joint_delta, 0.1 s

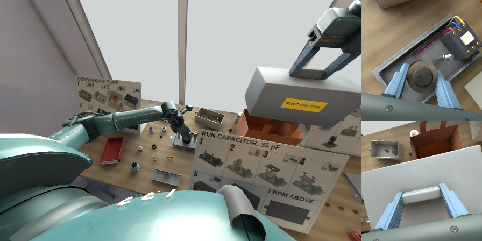R joints 123 37 -95 89 -76 93 45, 511 -169 1293, 30 4 -95, 12 -99 0, 59. L joints 51 43 -67 99 -121 64 8, 511 149 916, 31 -29 -90, -68 -73 0, 44. Torso joints 487. Base. Head 21 44. Camera 106 29 1418, 67 26 -69, 36 -93 0

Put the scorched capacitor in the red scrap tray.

R501500501501500501501490 L506503504508505510503490 B500500500
